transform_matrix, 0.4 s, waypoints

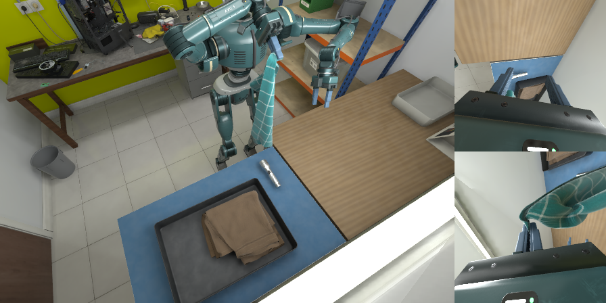R 412 -64 580, 84 0 -54, -54 0 -84, 3. L 472 180 295, 48 -27 -83, 86 0 50, 66. Base. Camera 945 -500 1021, -50 21 -84, 44 90 -4
right matrix: -0.004 -0.537 0.843 0.412 -1.000 0.003 -0.003 -0.064 0.000 -0.843 -0.537 0.580; gripper: 0.003
left matrix: 0.137 0.864 0.485 0.472 0.964 -0.003 -0.266 0.180 -0.228 0.504 -0.833 0.295; gripper: 0.066
base: 0.000 0.000 0.000

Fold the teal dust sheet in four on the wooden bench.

right matrix: -0.004 -0.535 0.845 0.411 -1.000 0.002 -0.003 -0.065 0.000 -0.845 -0.535 0.581; gripper: 0.002
left matrix: 0.133 0.865 0.484 0.471 0.964 0.000 -0.265 0.179 -0.229 0.501 -0.834 0.296
base: -0.013 0.043 0.000
